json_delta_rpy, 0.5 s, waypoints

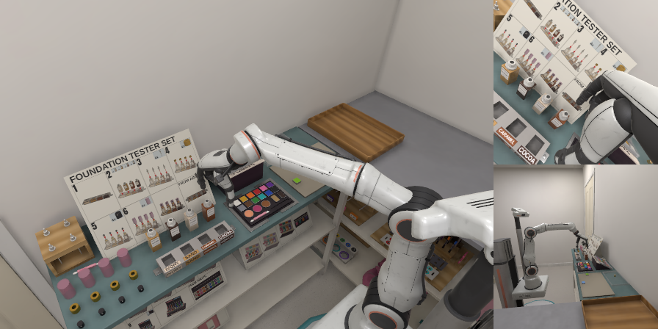R 605 209 158, 0 0 -100, 98 20 0, 71, tips 21 3 177, 21 129 178, 9 62 106, -14 57 94, -31 56 84. Base. Camera -45 585 930, 60 -46 -66, -61 -79 0

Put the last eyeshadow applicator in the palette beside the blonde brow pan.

{"arm": {"position": {"x": -0.2, "y": -1.2, "z": 0.2}, "rotation": {"roll": 0.1, "pitch": 0.0, "yaw": 0.0}, "grip": 0.53, "thumb": {"thumb_x": -0.2, "thumb_y": 0.0, "thumb_z": -0.1}, "index": {"index_x": -0.1, "index_y": 0.6, "index_z": 0.0}, "middle": {"middle_x": 0.0, "middle_y": -0.3, "middle_z": 0.2}, "ring": {"ring_x": -0.1, "ring_y": 0.1, "ring_z": -0.6}, "little": {"little_x": 0.5, "little_y": -0.1, "little_z": -0.3}}, "base": {"forward": 3.0, "left": 33.1, "turn_left": 0.0}}
